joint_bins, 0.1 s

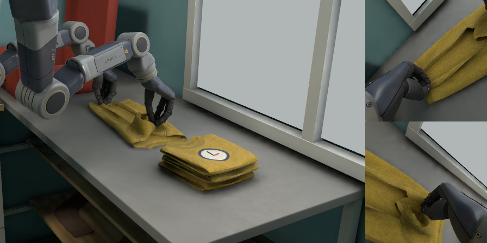R joints -58 24 36 83 -24 -76 23, 480 0 36, -17 1 -99, 99 -3 -17, 0, tips 15 43 124, 21 52 126, 4 50 125, -13 47 122, -28 49 109. L joints 8 0 4 103 7 -75 -15, 426 252 24, -14 1 -99, -99 3 14, 0, tips 16 -43 122, 21 -57 124, 4 -57 124, -12 -54 122, -27 -56 109. Torso joints 599. Base. Camera -205 -1252 527, 50 80 -33, 86 -51 5

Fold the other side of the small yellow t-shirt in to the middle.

128 127 128 129 128 129 129 17 128 120 128 128 136 129 128 135 128 128 132 128 128 134 128 128 122 128 131 129 137 127 0 128 130 129 128 127 129 128 128 129 128 127 128 128 127 128 128 128 128 128
